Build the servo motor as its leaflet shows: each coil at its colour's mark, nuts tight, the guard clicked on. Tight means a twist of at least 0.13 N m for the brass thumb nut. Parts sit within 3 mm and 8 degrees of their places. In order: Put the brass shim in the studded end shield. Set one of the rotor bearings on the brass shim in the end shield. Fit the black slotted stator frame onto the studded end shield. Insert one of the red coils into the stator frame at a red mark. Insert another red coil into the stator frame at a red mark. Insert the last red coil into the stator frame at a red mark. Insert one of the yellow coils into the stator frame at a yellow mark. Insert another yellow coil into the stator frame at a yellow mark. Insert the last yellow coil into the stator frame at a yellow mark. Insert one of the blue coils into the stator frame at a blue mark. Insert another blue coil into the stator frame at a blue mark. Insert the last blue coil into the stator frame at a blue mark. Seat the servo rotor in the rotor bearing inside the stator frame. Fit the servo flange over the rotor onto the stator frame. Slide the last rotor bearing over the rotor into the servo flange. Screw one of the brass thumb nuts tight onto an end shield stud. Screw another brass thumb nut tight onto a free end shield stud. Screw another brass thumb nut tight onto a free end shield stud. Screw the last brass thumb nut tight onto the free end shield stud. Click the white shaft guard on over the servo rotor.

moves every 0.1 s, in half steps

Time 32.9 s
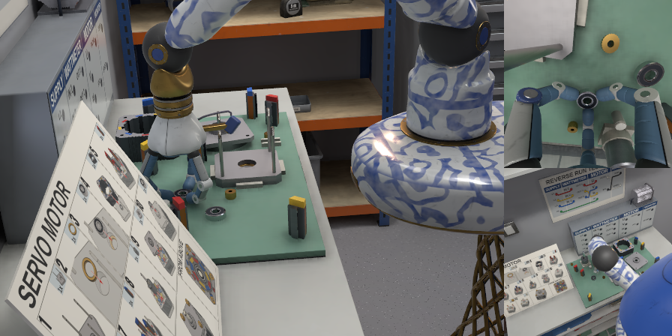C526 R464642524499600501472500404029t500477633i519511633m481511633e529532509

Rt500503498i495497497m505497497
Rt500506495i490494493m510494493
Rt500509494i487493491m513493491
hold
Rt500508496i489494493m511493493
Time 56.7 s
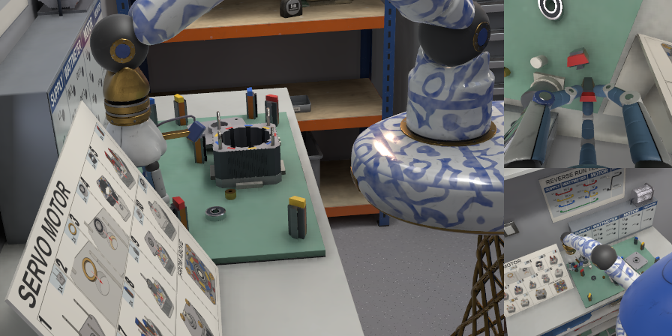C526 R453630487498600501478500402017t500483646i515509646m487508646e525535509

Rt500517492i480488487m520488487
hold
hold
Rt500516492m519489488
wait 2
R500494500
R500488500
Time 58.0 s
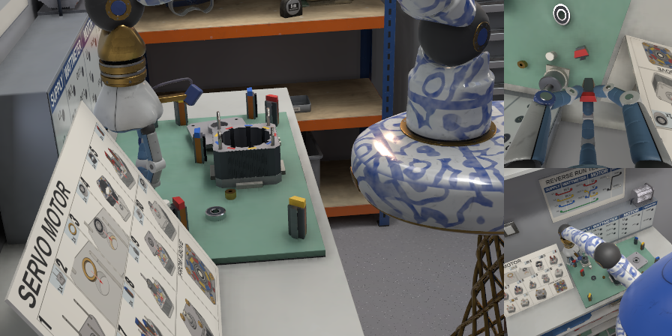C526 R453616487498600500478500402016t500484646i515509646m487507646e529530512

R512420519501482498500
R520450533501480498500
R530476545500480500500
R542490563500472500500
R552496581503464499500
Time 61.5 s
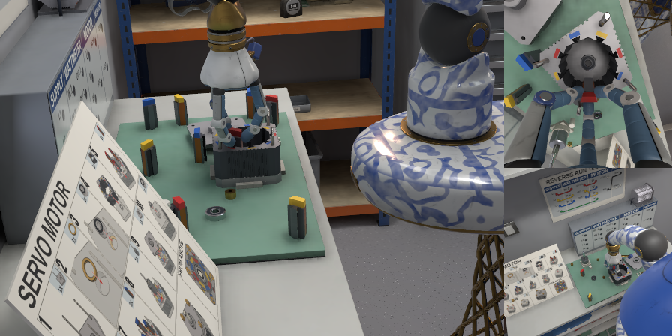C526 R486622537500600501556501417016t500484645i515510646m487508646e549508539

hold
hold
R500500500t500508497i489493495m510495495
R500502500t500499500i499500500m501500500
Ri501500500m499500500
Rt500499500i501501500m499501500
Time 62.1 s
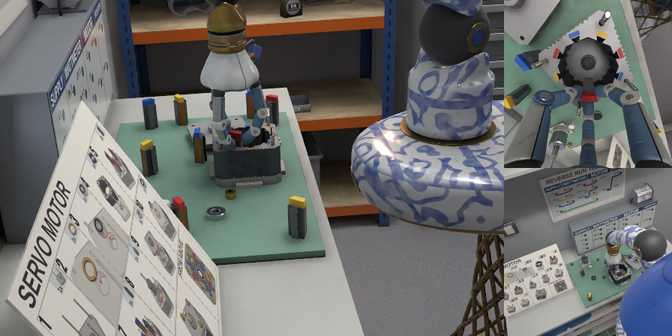C526 R485622537499600501556501417019t500483646i516510647m486509647e549508538

Rt500499499i501501499m499501499
R500496500t500498499i502501499m498501499
R500480500500502500500t500490500i508504500m491505500
R499464497m490505501
R495460488500504500500t500493501i506502501
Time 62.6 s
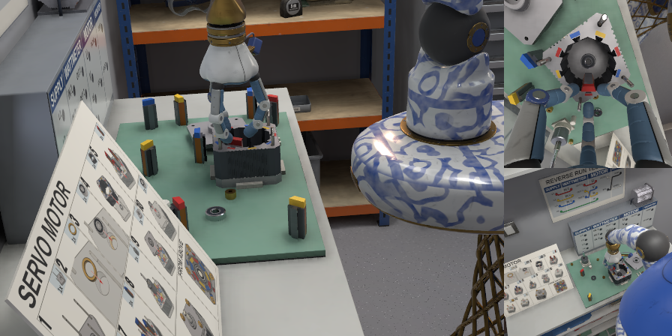C526 R485618537499600501555501417034t500474646i522514646m480512646e551507540

R487464474500510500500
R476472449500518500500
R468482431500524500500t500499500
R463492416500530500500
R458498409499536502500
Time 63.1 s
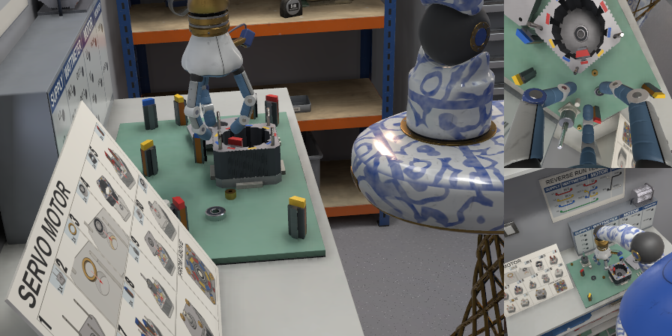C526 R480612525499600501542502409040t500472646i524514647m476514647e549509534

R457500406499538502500
R458502409497538501500
R460506414497536501500e470536444
R464514422497530501500
R475528439499522502500
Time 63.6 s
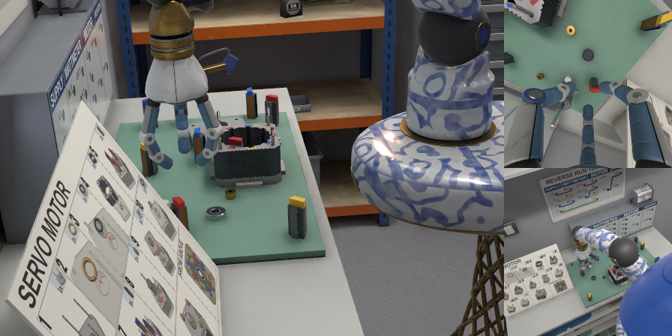C526 R469613501499600501509501400041t500471646i524514647m476514647e540518520

R483538462499516502500
R489542482499510502500
R495540493499506502500
R500526500
hold
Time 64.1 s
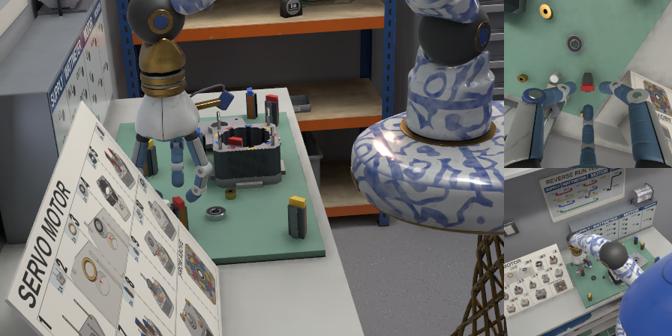C526 R465623493499600501497501400041t500471646i524514647m476514647e535523514

hold
hold
R500516500t500502500i497498500m502498500
R500530500498500499500t500504500i495497500m504497500
R500532500
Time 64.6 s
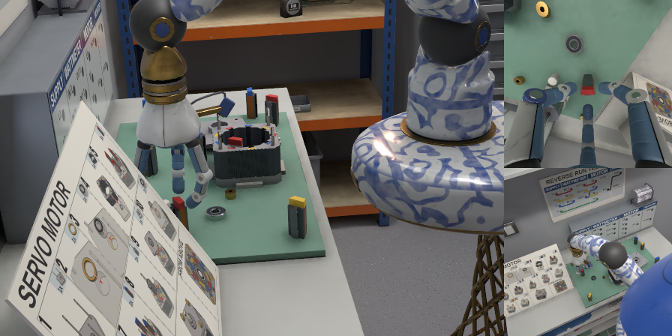C526 R465626493499600500498500400037t500473646i522513647m477513647e534524514

R500524500t500504500i495497500m505498500
R500512500t500504500i495497500m505498500
Rt500504500i495497500m505498500
Rt500504501i495497500m505497500
Rt500504501i495497500m504497500
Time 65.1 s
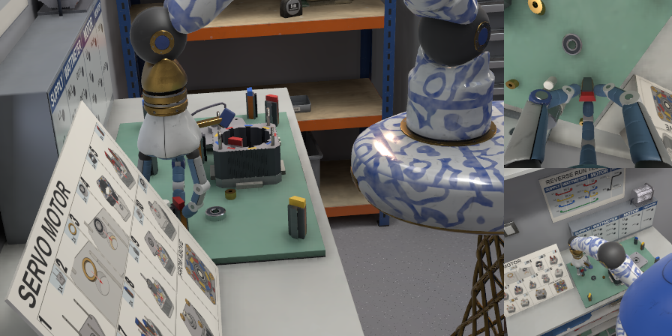C526 R465630493499600500498500400024t500479646i516509647m483510647e533526514

Rt500505500i499500500m505497500
Rt500501499i500500499m505497499
Rt500505497i493496496m506497497
Rt500511495i484490492m512492493
R502500501t500514494i481489490m514491491
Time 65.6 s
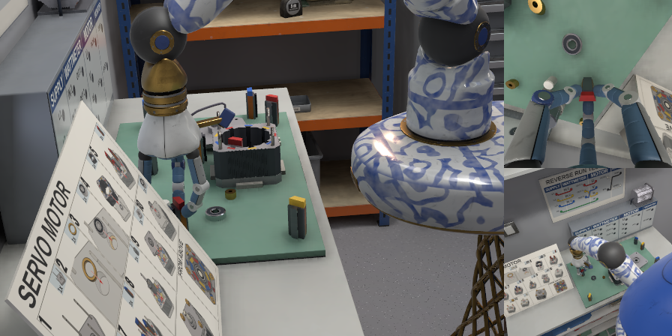C526 R465630493499600500498500400018t500481646i514508647m487508647e533526514

hold
Ri484490490m515492491
R499496502
R499488502
R500470500500502500500
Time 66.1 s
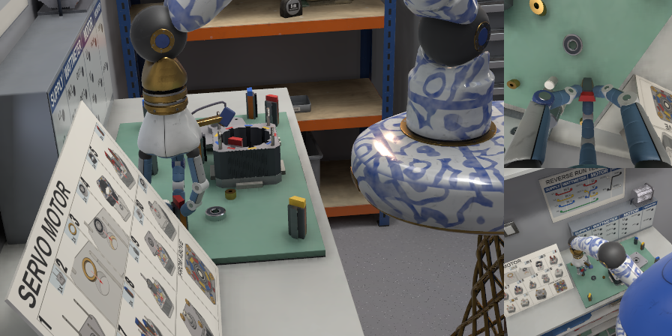C526 R465629494499600500498500400017t500482646i513508647m487507646e533525514

R502452501500506500500
R503428506500520500500
R504408516500534500500t500514493i482488489m517492490
R509408528500542500500t500516492i480486487m519491488e538468518
R513422545500548500500t500518491i479485485m521489486
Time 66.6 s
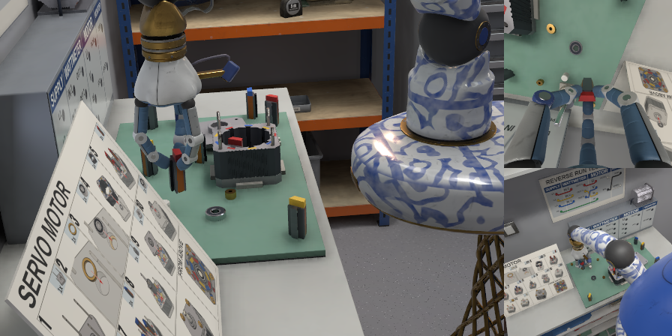C526 R466609497498600500475499403016t500482646i514508647m488507646e541518518

R521446563501554498500m520489487
R526468580501556498500
R530486591501562498500
R533496602501568498500
R533498607501570498500
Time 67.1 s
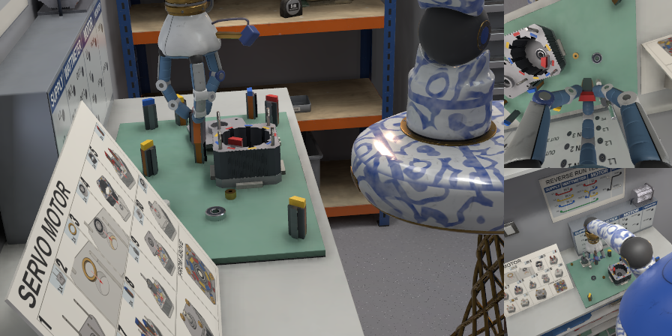C526 R473602519498600500428499431016t500482646i514508647m488507646e550510528

R536498606501570498500
R536500606501566498500
R534504605501558498500e523488532
R528512592503548499500
R524522574503536499500
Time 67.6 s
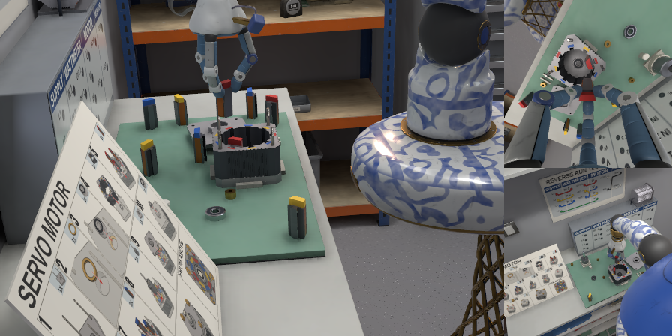C526 R483603546499600500402499481016t500482646i514508647m488507646e557506538

R516530548503524499500
R507532525501514498500
R502522508500506500500
hold
hold
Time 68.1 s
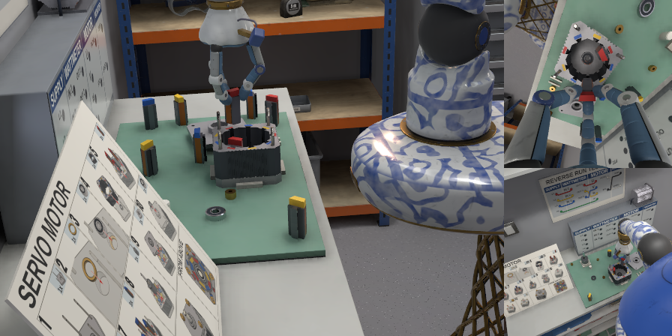C526 R485609553499600500400499493016t500482646i514508647m488507646e555506538

hold
R497508498497500498500
R496518500495500497500
R497520501495500497500
R500514500
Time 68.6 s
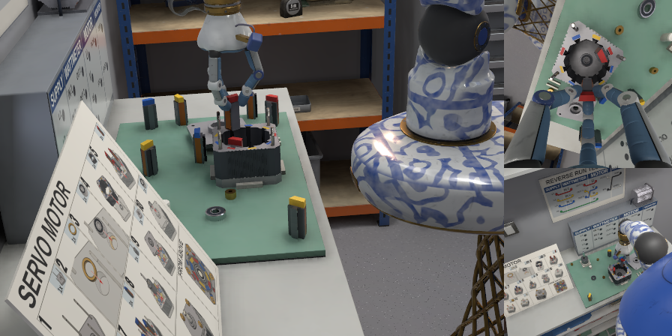C526 R484612553501600497400501493016t500482646i514508647m488507646e551508537

R500510500
R500508500
hold
hold
hold
R500498500m519490488
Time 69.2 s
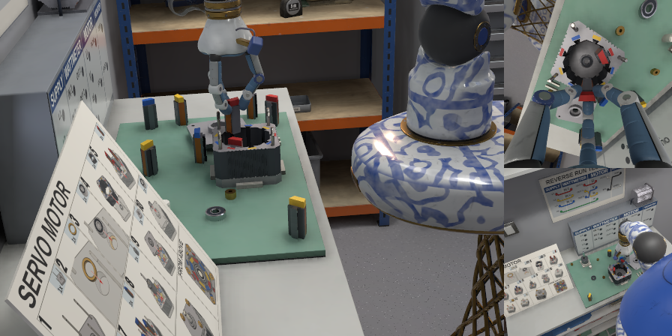C526 R484614553501600497400500493016t500482646i514507647m488507645e551508537

R499490502
hold
R502494501
hold
hold
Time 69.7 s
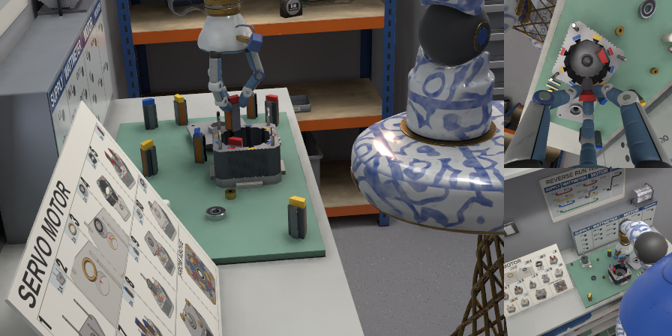C526 R484612553501600497400500493016t500482646i514508647m488507646e551508537

R498500499498500499500
R498502499498502496500
R499502502
R501504503
R502506501
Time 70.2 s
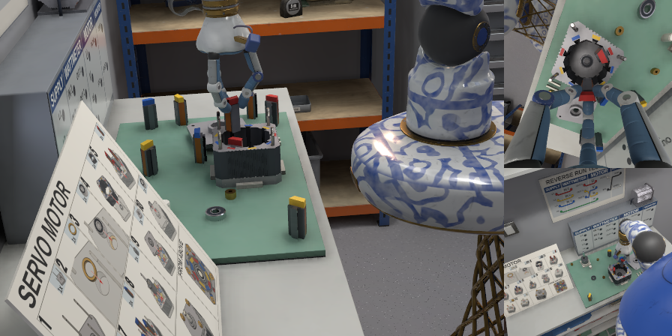C526 R484613553502600496400502494016t500482646i514508647m488507646e550508537

R500508500
R500506500t501518491i479485485
hold
hold
Rt501518491m518490489
R500500500
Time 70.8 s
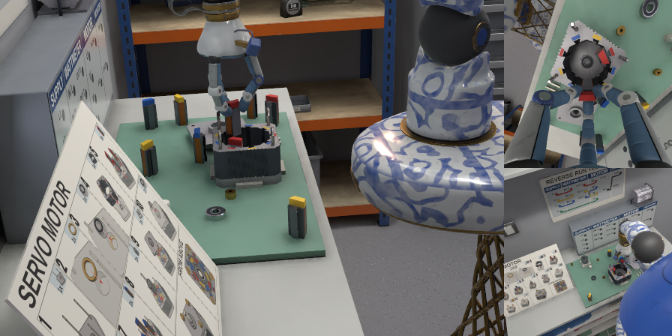C526 R484615553502600496400502494016t500482646i514507647m488507646e549509536

R500516500
R500530500
R500534500
R500528500
R500514500
